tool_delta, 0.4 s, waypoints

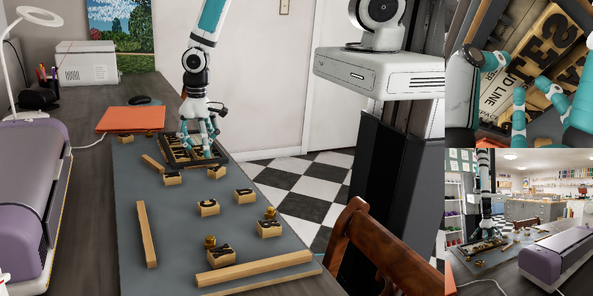R -71 392 1007, 0 100 0, -100 0 1, 43, tips 0 -30 147, 104 -34 136, 18 25 147, -17 23 146, -108 -35 134. Base. Camera 436, 0 37 93, 100 -1 0

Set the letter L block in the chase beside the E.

R500501493500500500506t500498500i500500500m504505499r499501500l500500500
